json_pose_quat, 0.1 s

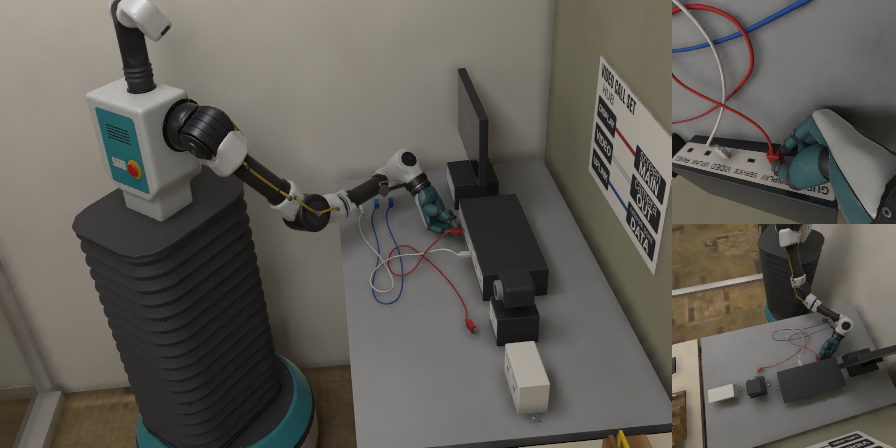R 418 -595 40, -18 -98 -4, 0 4 -100, 0, tips 16 36 124, 17 56 126, 7 45 64, -10 43 57, -22 41 52. Base. Camera -962 -1409 1192, 62 54 -57, 61 -79 -10
{"arm": {"position": [0.418, -0.595, 0.040], "rotation": [0.064, -0.064, -0.717, 0.691], "gripper": 0.000, "thumb": [0.016, 0.036, 0.124], "index": [0.017, 0.056, 0.126], "middle": [0.007, 0.045, 0.064], "ring": [-0.010, 0.043, 0.057], "little": [-0.022, 0.041, 0.052]}, "base": [0.000, 0.000, 0.000]}

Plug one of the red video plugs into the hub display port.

{"arm": {"position": [0.422, -0.600, 0.043], "rotation": [0.063, -0.063, -0.716, 0.692], "thumb": [0.018, 0.064, 0.111], "index": [0.021, 0.028, 0.112], "little": [-0.022, 0.042, 0.051]}}
